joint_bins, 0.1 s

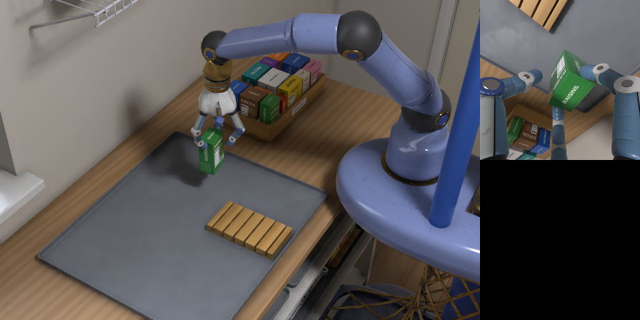R joints -66 38 -54 95 35 64 -4, 484 232 182, 0 2 -100, 99 11 1, 59, tips 0 -34 145, 35 16 146, -36 17 146. Torso joints 574. Base. Camera -266 1371 1273, 39 -65 -65, -85 -52 1

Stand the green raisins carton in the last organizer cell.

138 121 130 132 123 127 107 80 128 128 128 128 128 128 128 128 128 128 128 128 128
